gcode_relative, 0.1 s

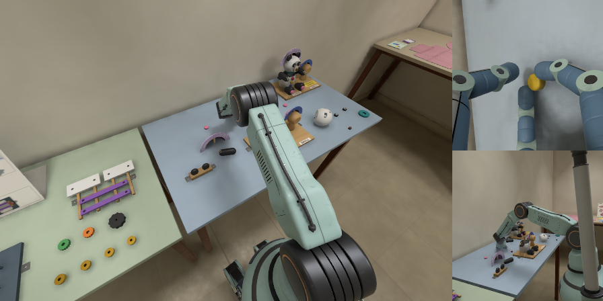R 682 -328 17, 40 -71 -58, -29 50 -81, 20, tips 0 -18 146, 16 7 146, -16 7 146. Base. Head -31 52. Camera 37 172 675, 53 -32 -79, -51 -86 0

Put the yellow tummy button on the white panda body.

G91 G1 X0.0 Y0.0 Z3.0 A0.0 B0.0 C0.0 S18.4
